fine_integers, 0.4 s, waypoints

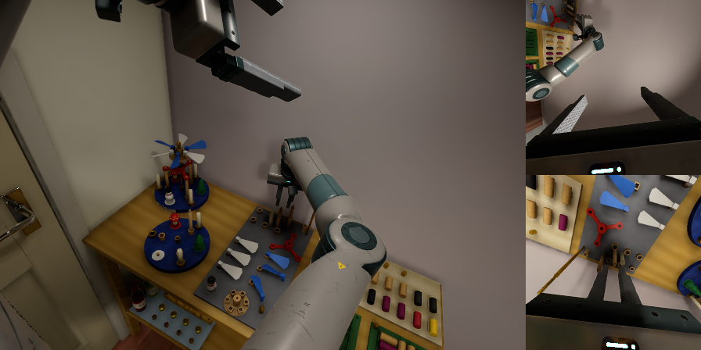R 790 24 952, 20 10 -97, -44 90 0, 25. L 518 -39 1504, 87 -20 -44, 46 64 61, 128. Base. Camera 164 -259 1610, 66 40 -63, 60 -79 12
78991,2387,95229,-6589,28437,793,2461,51812,-3878,150392,9594,18056,3318,12800,0,0,0

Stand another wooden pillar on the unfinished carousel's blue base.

78897,2485,90336,-6569,28271,714,2461,51837,-3870,150382,9593,18063,3312,12800,1,-4,4
